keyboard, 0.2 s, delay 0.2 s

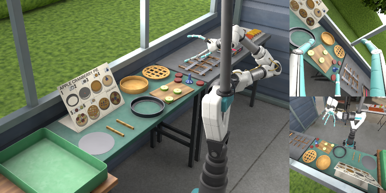R 303 979 2107, -66 50 56, 49 -28 83, 175, tips 0 -96 200, 83 48 200, -83 48 200. Base. Camera 1355, 0 53 85, 100 0 0

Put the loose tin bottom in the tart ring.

> a1 s1 B -32 52 2.1
